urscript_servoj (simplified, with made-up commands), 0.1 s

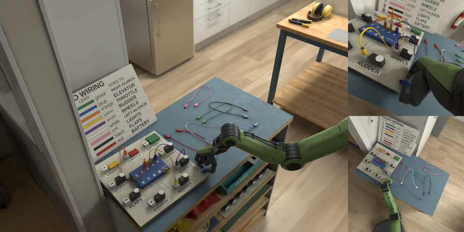R joints 38 11 86 -100 52, 634 -252 897, 5 33 -94, 61 -76 -24, 11, tips 18 29 106, 17 67 108, 6 43 73, -10 40 65. Torso joints 667. Base. Camera 764 593 1941, -1 -75 -66, -100 5 -4
servoj([0.6645, 0.1969, 1.5031, -1.7382, 0.9104])
rq_move(225)
set_thumb([0.018, 0.029, 0.106])
set_index([0.017, 0.067, 0.108])
set_middle([0.006, 0.043, 0.073])
set_ring([-0.010, 0.040, 0.065])
set_torso([0.667])
set_base([0.000, 0.000, 0.0000])

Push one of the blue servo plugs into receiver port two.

servoj([0.6740, 0.2063, 1.5394, -1.7849, 0.9026])
set_index([0.017, 0.066, 0.108])
set_middle([0.006, 0.044, 0.074])
set_base([0.000, 0.000, 0.0004])
